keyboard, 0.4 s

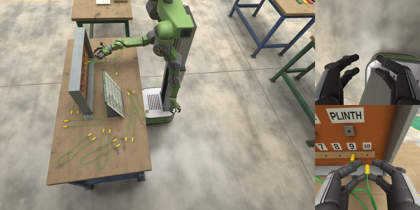R -469 1165 1159, -88 46 -15, -17 0 99, 22, tips 18 -19 146, 18 19 146, -18 8 143, -18 -10 144. L 331 1621 854, 29 96 -7, -95 27 -14, 40, tips 18 28 147, 18 -28 147, -18 -28 147, -18 28 147. Base. Camera 2112, 7 87 49, 100 -8 0

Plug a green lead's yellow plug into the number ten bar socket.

R> a19 f4 s3 l2
